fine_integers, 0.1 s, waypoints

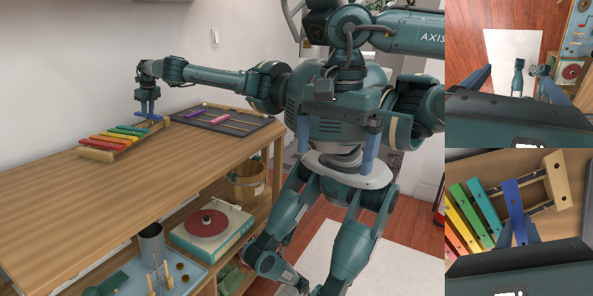R 255 -744 102, 5 -19 -98, -97 -25 0, 27. L 364 203 250, 0 0 -100, 0 -100 0, 110. Base. Camera 802 433 476, -58 -71 -41, -76 65 -4
25537,-74371,10159,23816,-18376,2344,2670,36421,20255,24990,31406,9,0,11000,0,0,0

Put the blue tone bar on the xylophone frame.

29095,-77055,9524,25286,-16475,2615,34,36421,20239,24992,31413,9,-5,11000,-27,-3,0
